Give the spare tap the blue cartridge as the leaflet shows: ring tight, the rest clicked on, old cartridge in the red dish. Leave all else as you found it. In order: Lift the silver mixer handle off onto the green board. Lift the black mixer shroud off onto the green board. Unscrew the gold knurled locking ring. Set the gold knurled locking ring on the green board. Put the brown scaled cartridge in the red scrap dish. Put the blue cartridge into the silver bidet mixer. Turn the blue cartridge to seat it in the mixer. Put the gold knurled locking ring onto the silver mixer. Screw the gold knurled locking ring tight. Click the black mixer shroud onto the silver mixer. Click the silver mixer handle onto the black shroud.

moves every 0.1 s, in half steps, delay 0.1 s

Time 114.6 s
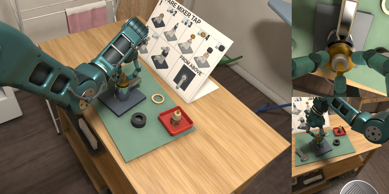C548 R494662420500600499554499416038t500473652i523514652m476514652e468609349

R501500503500384500500
R502500501499384502500
R500500500499396502500
R500508500499448502500
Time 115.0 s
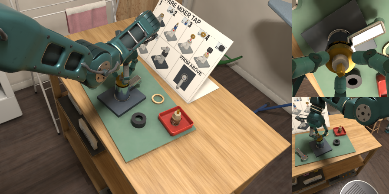C548 R494662420500600500598500483038t500473652i524514652m476514652e476598360

R497514501500508500500
R500512500500564500500
R499508497500598500500i500500501
R499508497500614500500t500500501i500500502m501499501
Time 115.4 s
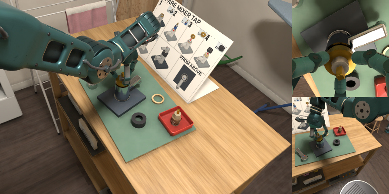C548 R494663421500600500595500469038t500473652i524514652m476514652e477597361

R498508499500618500500
R498508499500620500500i499500502m502499501
R499508497500620500500
R499510497500618500500m502499500
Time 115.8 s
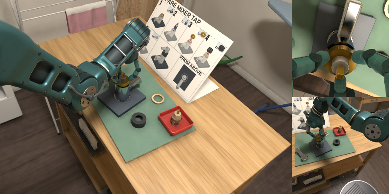C548 R494663420500600499541499409038t500473653i524514653m476514653e469608350

R498508499502606501500
R498500499503554499500
R500492500501502498500
R499492502500484500500t500500499i500500498m499500499
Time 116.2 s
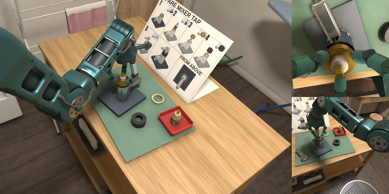C548 R494663420500600500489500401038t500472653i524514654m477513653e462612345

R501494503i500500497
Ri500500498
hold
Rt500497500i503502501m497502500
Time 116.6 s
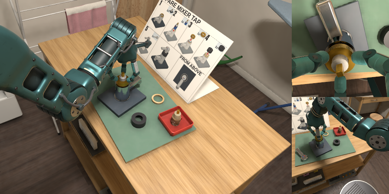C548 R494662420500600500495500400038t500472652i523514652m476514652e463612345

R500500500500490500500t500492500i507504501m493504500
R500500500500476500500t500493500
R500500500500458500500
R500500500500442500500
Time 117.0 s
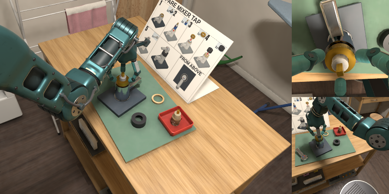C548 R494662420500600500506500400051t500466652i529517653m471517652e464612345

R500500500500418500500
R502500501500398500500
R502500501500388500500
R501500503499386502500
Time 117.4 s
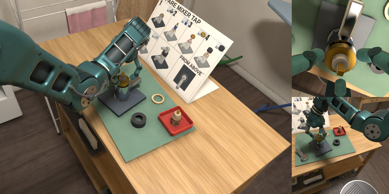C548 R494662420501600500563499423053t500465652i530517653m469518652e469608350

R499498502499384502500
R499500502499390502500
R499516502499416502500
R500528500499446502500
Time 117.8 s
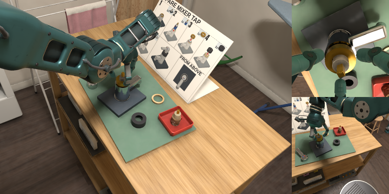C548 R494662421500600500600500491053t500465652i530517653m469518652e477597362

R501522498500474500500
R500508500
hold
R500500500500500500500
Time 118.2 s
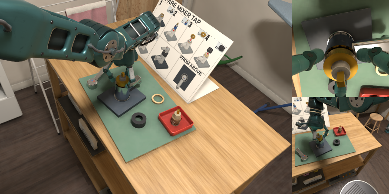C548 R494666421500600500600500508053t500465652i530517653m469518652e479590368

hold
hold
Rt500502500i497498500m502499500
Rt500505500i495497500m504498500
hold
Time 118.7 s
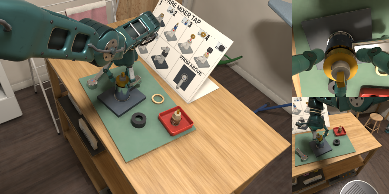C548 R494666421500600500600500508052t500466652i529517653m470517652e479589368

Rt500504500i495497499m504498500
Rt500500501i498499499m501500500
Rt500511496i484491493m515492494
Rt500523490i471483484m528484485
Rt500531484i462478475m537479476
R498498499500504500500
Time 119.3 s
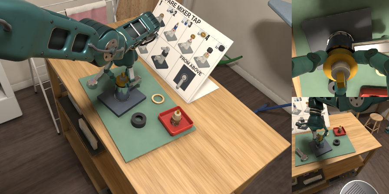C548 R494666421500600500600500508042t500471652i525514652m474515652e479589368

R499498497500522500500t500529485
R501498498500544500500i464479476
R501498498500576500500t500528486
R501498498500602500500
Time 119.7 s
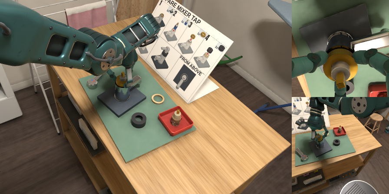C548 R494666421500600500599500487041t500471651i525514652m474515652e478593364

R501498498500614500500
R501498498500616500500
R499498497501616498500
R499498497501616498500
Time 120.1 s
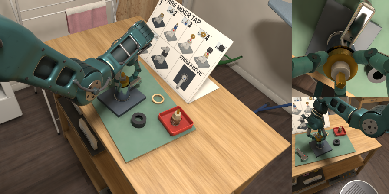C548 R494666421500600499559499420041t500472651i525514652m474515652e471606352

R499498497503618499500
R499500497503612499500
R499498497503574499500
hold
